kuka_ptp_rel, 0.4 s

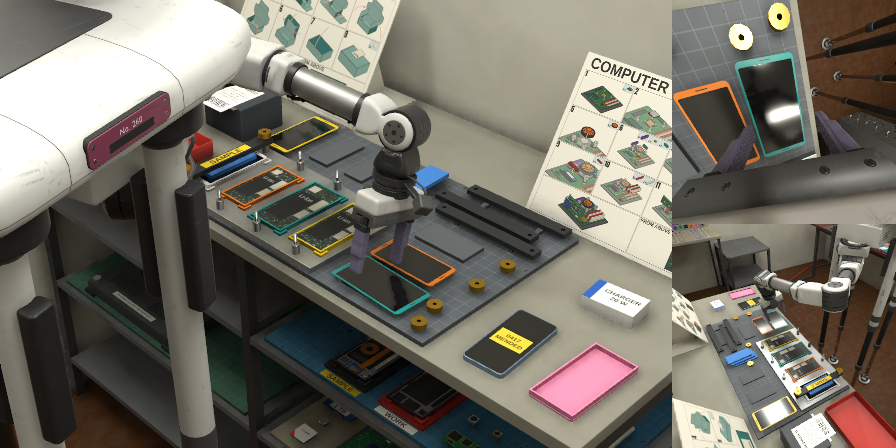R joints -27 96 97 121 74 85 15, 533 -209 911, -24 8 -97, -92 28 25, 83. Torso joints 672. Base. Camera -774 -891 1929, 73 42 -54, 49 -87 -2

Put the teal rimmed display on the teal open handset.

PTP_REL {A1 1.23, A2 -0.43, A3 0.60, A4 -0.49, A5 0.16, A6 0.01, A7 0.20}
